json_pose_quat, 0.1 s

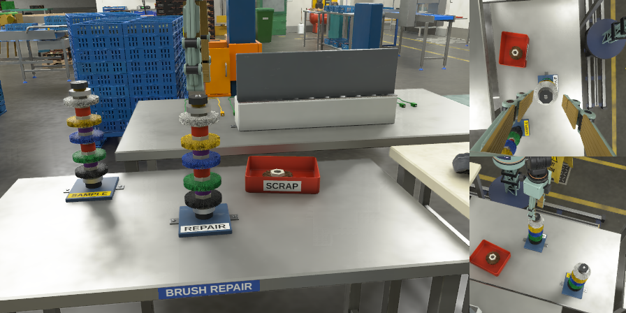R 771 438 347, 0 0 -100, -98 22 0, 80. Camera -149 468 505, 93 -10 -35, -12 -99 -2
{"arm": {"position": [0.771, 0.438, 0.347], "rotation": [0.002, -0.626, 0.780, -0.001], "gripper": 0.080}}

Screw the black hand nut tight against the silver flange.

{"arm": {"position": [0.742, 0.422, 0.377], "rotation": [0.000, -0.626, 0.780, 0.000]}}
